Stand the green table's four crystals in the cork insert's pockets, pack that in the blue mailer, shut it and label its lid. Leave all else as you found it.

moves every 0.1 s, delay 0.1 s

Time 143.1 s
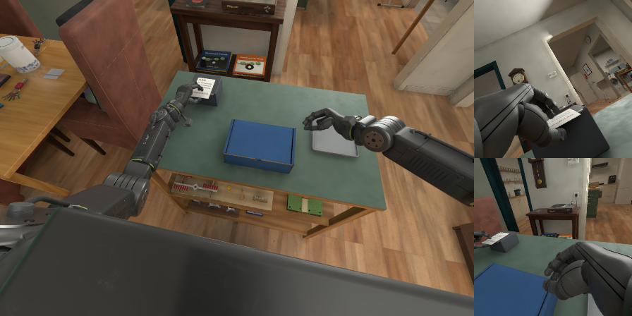C560 R554620348428568510514500599000t513534603i520547604m505546604r492534554l482534549e617574256 L461637402547560564488577437024t512478605i520443605m506442605r492466556l482467550e430612289

Rr500500502l500500501
Rl500500502
Rr500500501
Lt500495500i500503500m500503500
Lt500494500i500505500m500504500
Lt500494500m500504500
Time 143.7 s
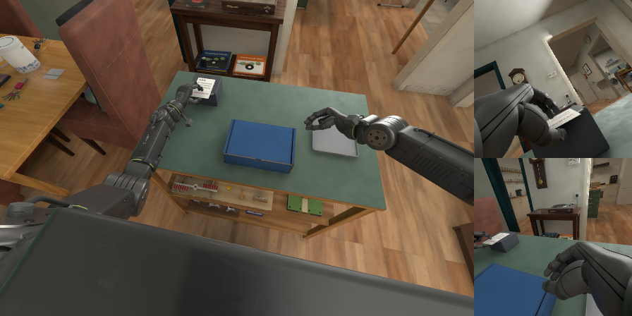C560 R555620348428568510514500599005t513531604i520548606m505549605r492534555l482533550e618574256 L461638402547560564488577437020t512476605i520444605m506443605r492466556l482467550e430612289

R499499499 Lt500494500i500505500m500504500
Lt500495500i500505500m500504500
Lt500495500i500505500m500504500
Lt500495500i500505500m500505500
Lt500494500i500505500m500505500
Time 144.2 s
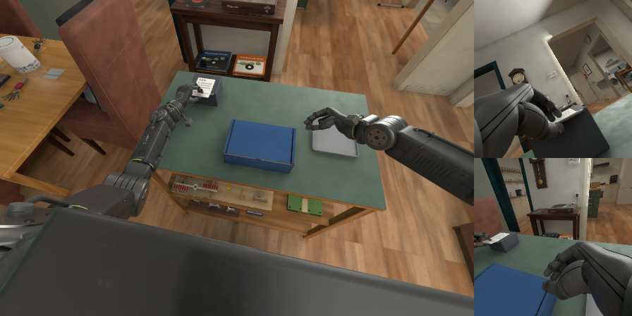C560 R555620348428568510514500599005t513530604i520548606m505549605r492534555l482533550e618574256 L461638402547560564488577437005t512468605i520452605m506450605r492466556l482467550e431612289

Li500505500m500505500
Lt500496498i499501499m499501499
Lt501491496i498504498m499504498r500500498l500500499
Lt502486494i498506497m499506496l500500498
L499497500t502486494i498508497m499508496r500500497
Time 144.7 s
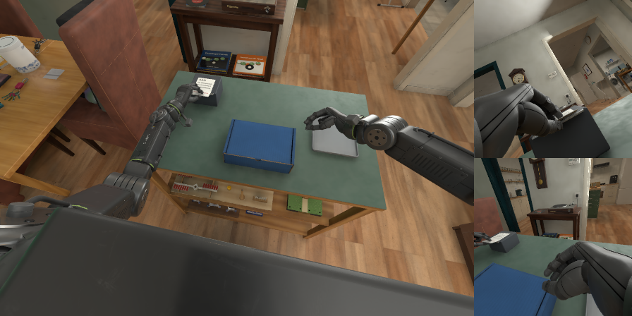C560 R555620348428568510514500599005t513530604i520548606m505549605r492534555l482533550e617574256 L461637402547560564488577437000t512464604i520454605m505451605r492466554l482467549e431613289

L499489501t502488495l500500498
L499478504r500500498l501500498
L500467507r500500498
L500460509t501489496m500505498r499500498l500500498
L501455512r499500498l500500498
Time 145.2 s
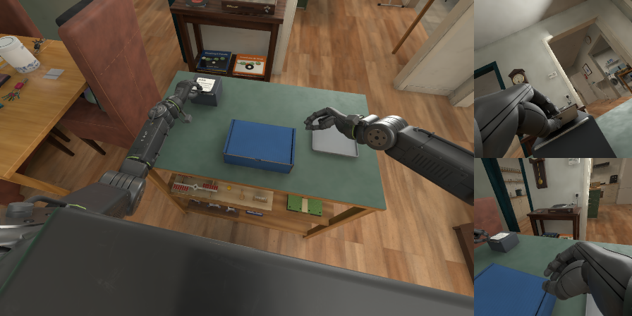C560 R555620348428568510514500599005t513530604i520548606m505549605r492534555l482533550e617574256 L461629405547561564488576437000t512463603i519454605m505454604r492466551l483467546e425610290

L505452511i499508497r500500498
L515452502
L526457488r500499498l500499498
L536471470
L542486455
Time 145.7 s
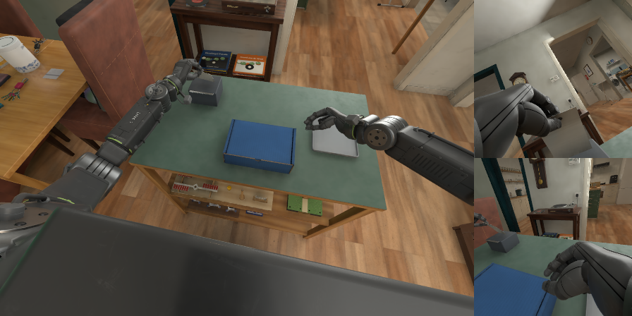C560 R555620348428568510514500599005t513530604i520548606m505549605r492534555l482533550e618574256 L468611404547560565488577437000t512463604i520455605m505453605r492466549l482466544e410597296

L546497446499500500500e477481499
L548501443498500500500t501490496r500499499l500499499e487490498
L549501443e495498498
L549501444e503505498
L549500444499501500500
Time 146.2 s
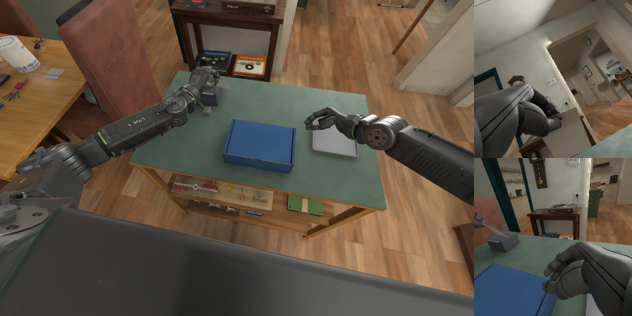C560 R555620348428568510514500599005t513530604i520548606m505549605r492534555l482533550e618574256 L486611383546561564489576436000t512463604i520455605m505453605r492465547l482465542e404593295

L549500444
L549499444499500500500
L549500444e524521498
L549499444499500500500
L547500446
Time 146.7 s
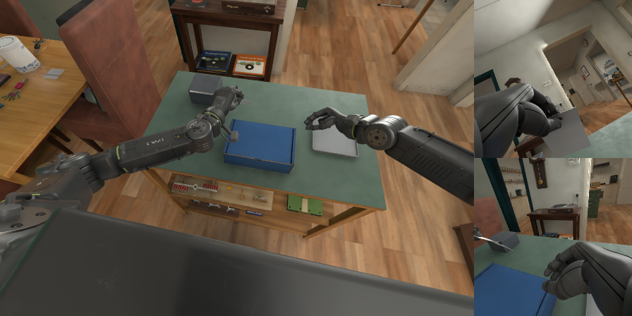C560 R555620348428568510514500599005t513530604i520548606m505549605r492534555l482533550e617574256 L506611361546562563489575435000t512463604i520455605m505453605r492465547l482465542e411600293

L541499452
L533499462499500500500
L520499476t500491496r500499499
Lt499495498i499505498m500504498
hold
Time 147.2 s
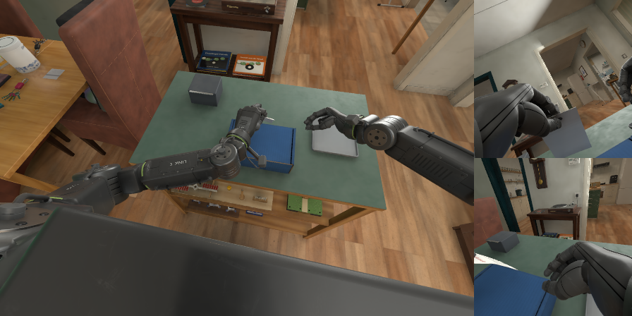C560 R554620348428568510514500599005t513530604i520548606m505549605r492534555l482533550e617574256 L518611347546563563488574434000t512463604i520455605m505453605r492464547l482465542e420607291

Lm500503498
hold
hold
L500503499500498498500e502501501
L500508500500495496500e507506497
